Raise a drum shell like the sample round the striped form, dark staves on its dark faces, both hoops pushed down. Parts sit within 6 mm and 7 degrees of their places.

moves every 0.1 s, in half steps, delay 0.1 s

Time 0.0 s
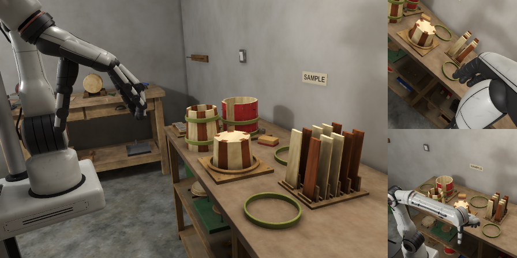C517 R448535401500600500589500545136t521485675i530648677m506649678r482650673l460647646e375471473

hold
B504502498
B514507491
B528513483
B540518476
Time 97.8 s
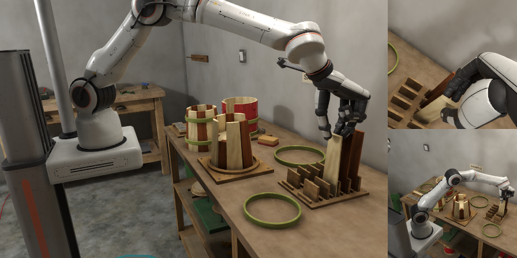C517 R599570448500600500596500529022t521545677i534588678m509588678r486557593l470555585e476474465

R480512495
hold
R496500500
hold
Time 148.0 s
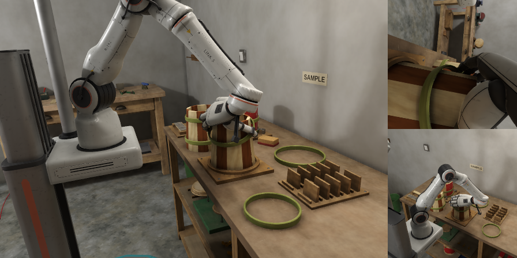C517 R530584509540560570415495553136t519471667i530665667m506663669r484653670l460654641e468466469

R492512496547500472500t502508502i499484506
R494516496541500475500t502507502i499486505m500499500r498503499
R496520498533500481500
R496528500518500489500
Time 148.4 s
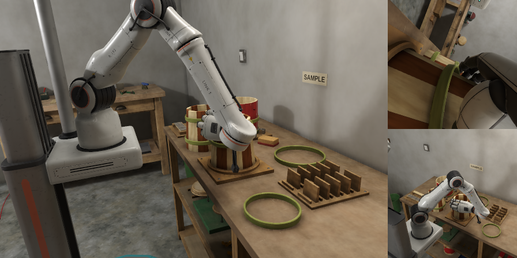C517 R529584508548524584414495551136t520473667i530664668m506659670r483656669l460654641e477478459

R498536500
R500544500496500502500
R502548500494500504500
R502540502494500504500
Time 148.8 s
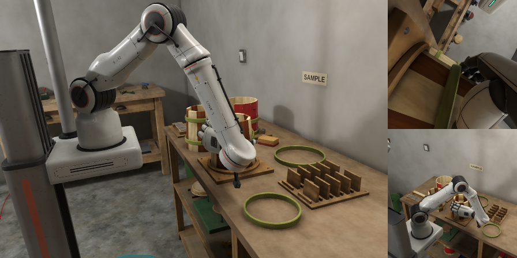C517 R529592508549516586414495550136t520472667i529664668m506658670r482657669l460654641e483487456

R500530502494502504500
R498514502
R496504502498500502500t503512504i501493504m500496503r500497501l500497502
hold
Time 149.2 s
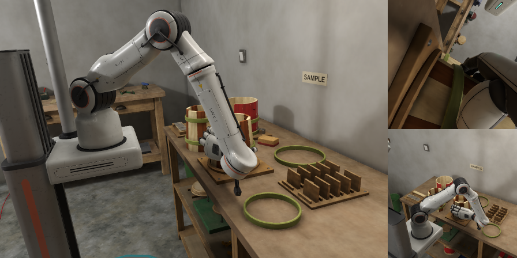C517 R530599508549519585414495551136t518475668i528656670m506658670r482657669l460654641e485491455

Rt505512504i502492504
Rt505508503i501493503m500497501r500498501
R494502506498502502500t500502501i500497501m500499500r500499500l500501500
R494504506498504504500t499499499i500500499m500500499r500500499l500501499
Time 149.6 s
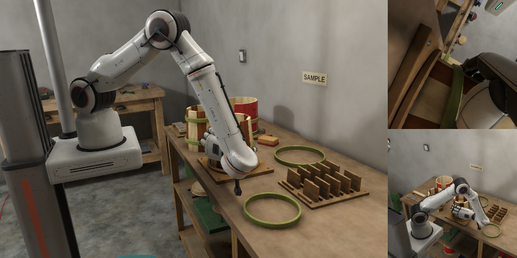C517 R530599508549519585414496551136t519477670i528657672m506658672r482657669l461652643e485491455

R494504506498504504500t500498498i500501498m500501498r500502499l500502498
R494502504498504504500t501499499i500503498m500503498r500503499l499505496
R496500502t502499499i500504498m500504498r500504498l499506496
Rt504496498i500507495m500507495r500507495l500506496
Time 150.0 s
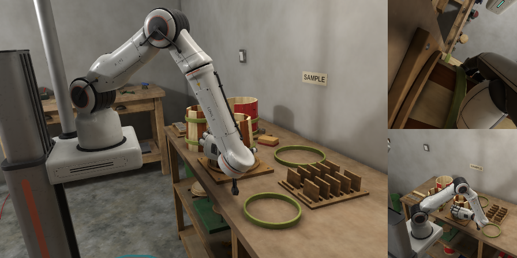C517 R530599508551521583415495553136t517473667i528658670m506659670r482658668l461652642e484490455

Rt505492496i501508495m500508495r501508493l500510492
Rt502491495i502507496r501509493
Rt499497498i502501500m500501500r501500500l499500500
Rt500508505i501495504m500493506r500496504l499495504
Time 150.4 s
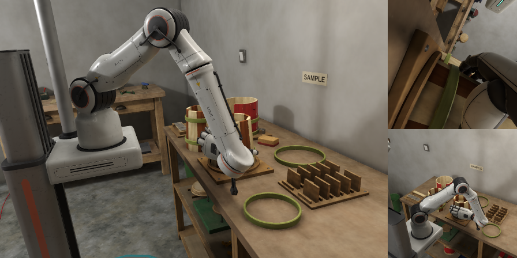C517 R530600508551522583416495554136t521465664i529667665m506667665r482667661l461662635e484490455

Rt501512507m500490508
R498500500i500495504m500496504r500495504l500496503
Ri500494504m500496503r500495503
Rt500499500i500497502m500498501r500492505l500495504
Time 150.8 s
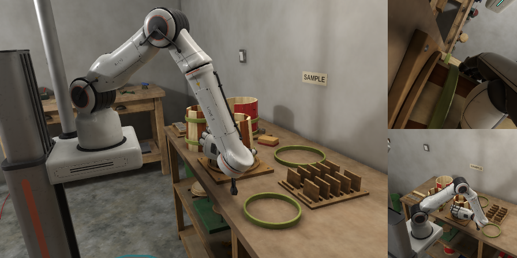C517 R530600508551522583416494554136t521474669i530662669m506660672r482663665l460657639e484490455

Rt500499497i500496501m500496501l500495503
Rt501506500i500494501m500495501
Rt500514504i500490504m500495501r500502498l500502498
Rt500514505i500490504m500492503r500494503l500496503
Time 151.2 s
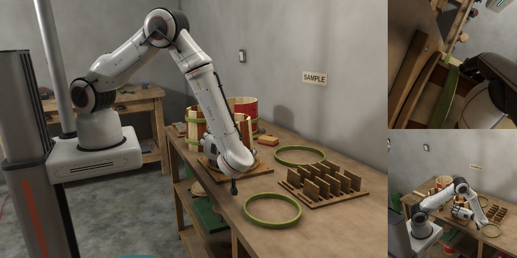C517 R530600508551522583416495554136t521475668i530656671m506656673r483655670l460651643e484490455

Ri500491504
Rt500492497i500503499m500502500r500498501l500497502
Rt500495499m500503498r500503497l501503498
Rt500495499i500504499m500504498r500504497l501504497
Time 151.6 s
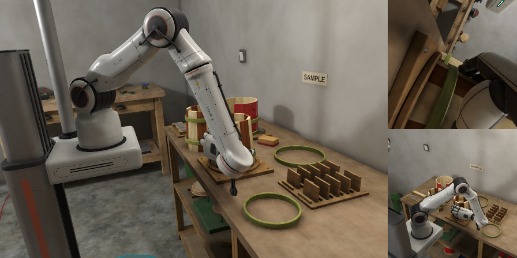C517 R529600508552522583416495554136t521479671i530654673m506655674r482654671l460649645e484489455

R500500502t501500501i500502500m500502499r500505496l500506496
R498502500i500499500r500502499l499503498
R498502500t500502500i500499500m500499500
R498502500t500501500
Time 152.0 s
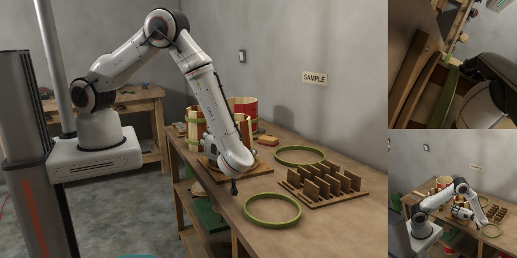C517 R530600508551522583416495554136t521475670i530658672m506659673r482659667l460655640e484490455

R498502500t500501500
R498506500
R498510500500500502500
R498514502500500504500
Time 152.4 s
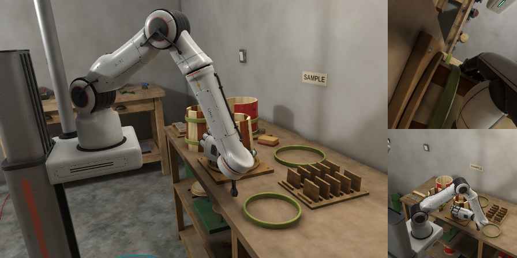C517 R530601508551522583416495554136t520476670i530658672m506658673r482659668l460655640e485491455

R498514502t504501501
R498514502500500504500i502498501
R500514502t509501501
R500512502500500504500t511502502i504496502
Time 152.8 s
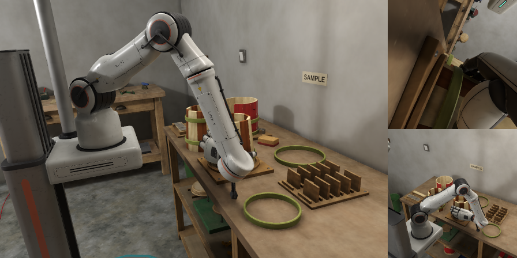C517 R530603508551523583416493554136t514474669i527660671m506658673r482659668l460655640e486493455

Rt513503502i505495503m500499501
Rt514505503i506494503
Rt509508503i506492503
R500502502i506492503m500499500l501500500
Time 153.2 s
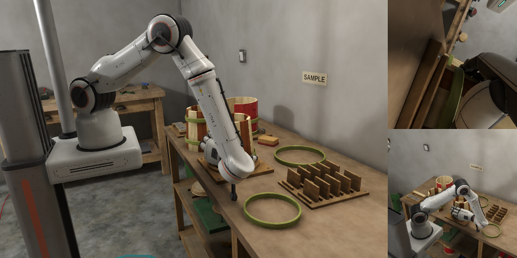C517 R530605508551524583416492554136t524470668i527661670m506658673r482659668l460656640e486494454

R500488502498500498500t504504500i507499498m500506495r500506496l501504497
R500470502t504498495i507506494m500511491r500508493l501511490
R498444502496500498500t501496494i504507492m500512491r500509493l500511490
R496420502492500498500t500495495i499507494m500506496r500507495l499507493
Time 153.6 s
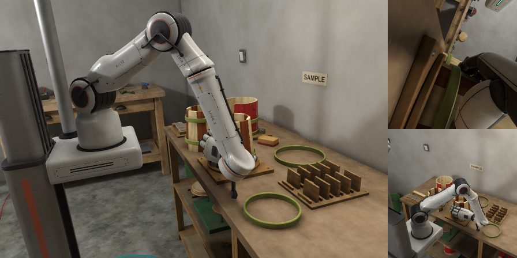C517 R530602508551524583416492554136t530470667i534661668m506664668r482663664l461660637e485491455

R498416502484500503500t494495497i496504498l499504497
R500426502478498511500t495495498
R500436502473498517500
R500440502473498519500i499500500
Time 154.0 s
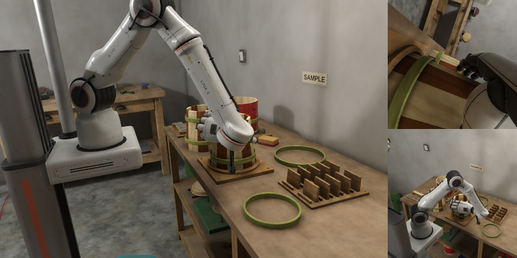C517 R530586508550536579417495555136t521465663i531669663m506670664r482670659l460666631e474474462

R500440502471498517500t502500500
R500444502471500517500t502500500
R498450502473500517500l500500501
R498454500473498517500
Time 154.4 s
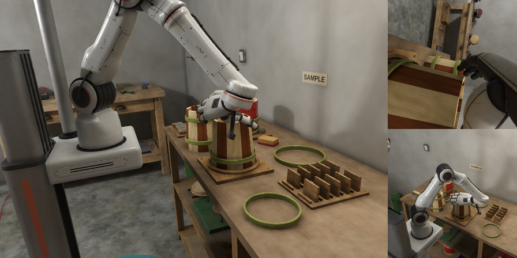C517 R529574508543559568417496556136t520464663i530669663m506670664r482670659l460667631e462461470

R500458498475500517500
R502458494475500517500
R505466478475502517500
R511474458473504517500
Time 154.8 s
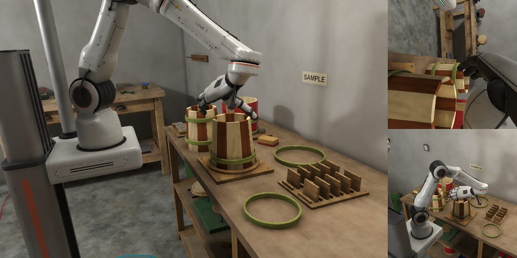C517 R529566507533577554418496557136t521464663i530669663m506670664r482670659l460665632e455457476

R518484433475506517500
R525492413475508515500
R527496399475510517500
R527496399475512517500
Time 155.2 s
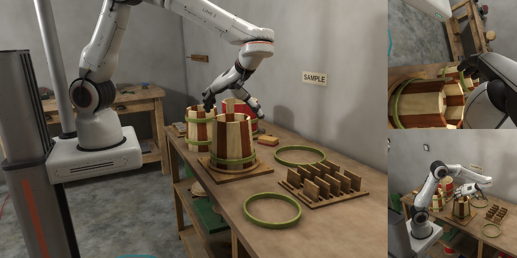C517 R532563492524590537421497561136t521464663i530669663m506670664r482670659l460665632e457458475

R527500403475512517500
R527504405475512515500
R527516405477510515500
R525530407479510515500
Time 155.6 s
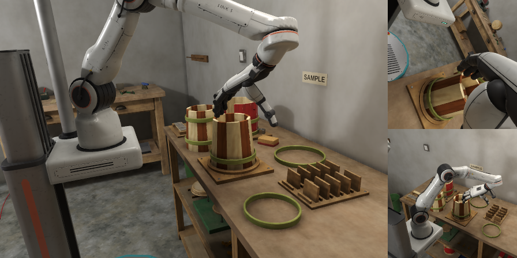C517 R538563469514597518427497568136t521464663i530669663m506670664r482670659l460665632e466465469

R523548413482512513500
R521564421486510510500
R516580433492508506500
R514592440494508504500
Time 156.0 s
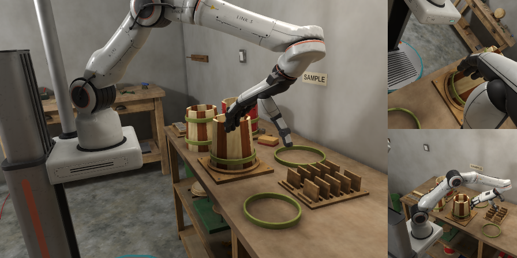C517 R544573449503600506432498573136t521464663i530669663m506670664r482670659l460665632e477477461

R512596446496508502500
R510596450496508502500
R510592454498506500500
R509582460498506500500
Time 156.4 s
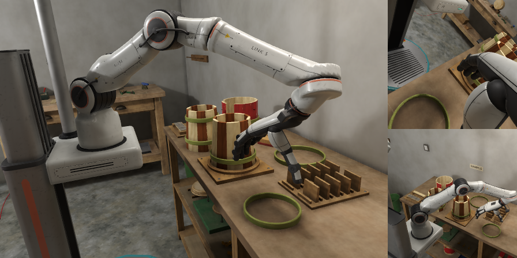C517 R547593436499600503437497578136t521464663i530669663m506670664r482670659l460665632e485493452

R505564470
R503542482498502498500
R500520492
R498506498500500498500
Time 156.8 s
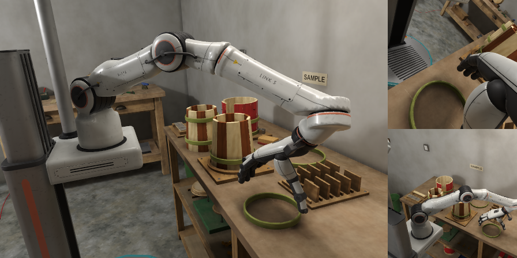C517 R548607429498600502440497580136t521464663i530669663m506670664r482670659l460665632e489506448

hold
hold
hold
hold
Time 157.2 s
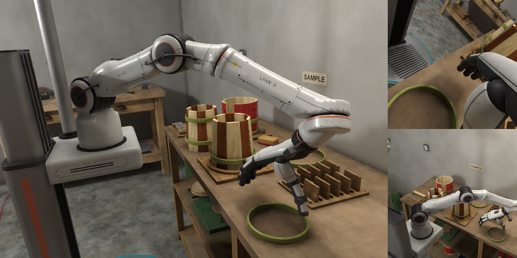C517 R548608429498600502440497580136t521464663i530669663m506670664r482670659l460665632e489506447

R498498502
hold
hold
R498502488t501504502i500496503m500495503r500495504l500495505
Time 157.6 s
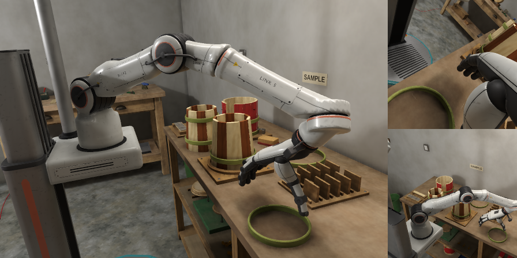C517 R548608429498600502440497580136t521464663i530669663m506670664r482670659l460665632e489506447

R497506472t501505503i500495504m500494504r500494504
R497512456i500495504m500495504r500494504
R498514450t500503502i500496503m500497503r500497502
R498514450
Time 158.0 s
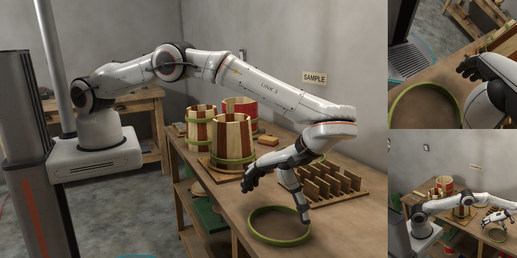C517 R549610421498600503440497580136t521469666i530664667m506664669r482664663l460660636e489511444

R499512456t500501501
R499518466t500500499i500499501m500499500
R499526476t500504501i500497501m500498500
R498528488t500500501i499500500m500500499
